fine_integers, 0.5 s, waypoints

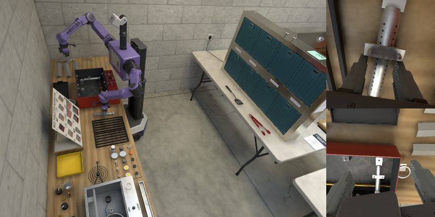R 508 -212 325, 0 0 -100, 0 -100 0, 94. L 368 296 21, 0 0 -100, -39 -92 0, 42. Base. Camera 798 1571 1444, -47 -54 -70, -83 54 14
50839,-21178,32493,31401,1,18,9400,36820,29559,2143,30750,-6325,-22,4200,0,0,0

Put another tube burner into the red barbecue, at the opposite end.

50865,-21148,32492,31404,-2,12,9400,36826,29565,1430,30741,-6320,36,4200,6,0,-1
